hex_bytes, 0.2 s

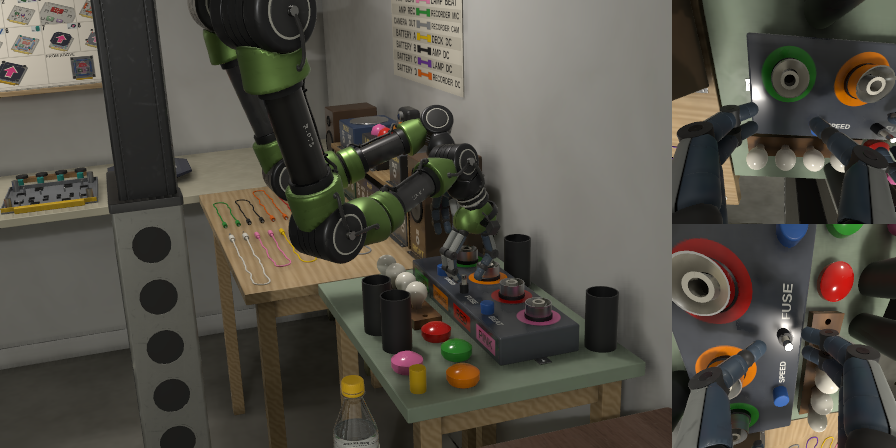R 226 618 1587, -18 98 -8, -90 -19 -40, 38, tips 0 -28 146, 12 27 147, -12 27 147. L 213 586 1759, 0 100 0, 24 0 -97, 57, tips 0 37 146, 12 -36 146, -12 -36 147. Base. Camera 713, -2 30 95, 100 6 0

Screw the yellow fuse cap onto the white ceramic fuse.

84386F7317E47E8836B138008008008008008008008008007EC7ED7FF8008008008BF800800800800800800800800800800800800
